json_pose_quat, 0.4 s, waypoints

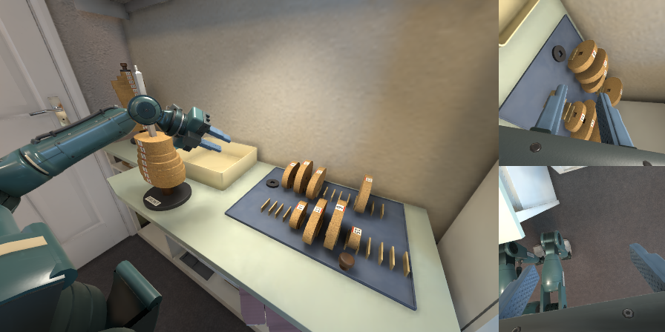R 300 -358 222, 0 0 -100, 0 -100 0, 110. L 475 400 233, 76 -36 -54, 20 -66 73, 36. Base. Head 34 28. Camera 105 51 426, 73 50 -47, 56 -83 0
{"right": {"position": [0.300, -0.358, 0.222], "rotation": [0.001, 1.000, 0.000, 0.000], "gripper": 0.110}, "left": {"position": [0.475, 0.400, 0.233], "rotation": [0.324, 0.839, 0.257, 0.354], "gripper": 0.036}, "base": [0.000, 0.000, 0.000], "head": [0.596, 0.490]}

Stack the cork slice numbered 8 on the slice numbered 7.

{"left": {"position": [0.618, 0.332, 0.190], "rotation": [0.160, 0.932, 0.108, 0.305]}, "head": [0.599, 0.490]}
